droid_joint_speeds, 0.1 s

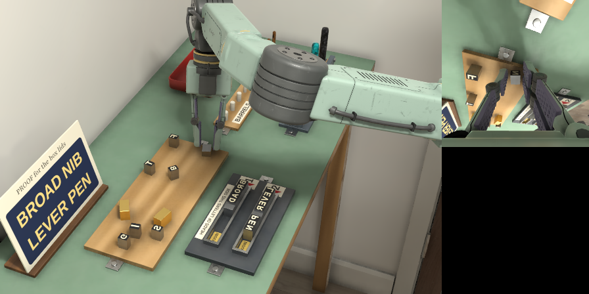R joints -13 109 99 99 78 95 17, 657 -234 835, 6 30 -95, -98 18 -1, 25. Torso joints 603. Base. Camera 753 870 1685, -9 -78 -62, -99 10 1

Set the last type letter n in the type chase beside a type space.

[0.01, -0.02, 0.02, 0.00, 0.02, -0.02, -0.01, 0.79, 0.000, 0.000, 0.000, 0.00]
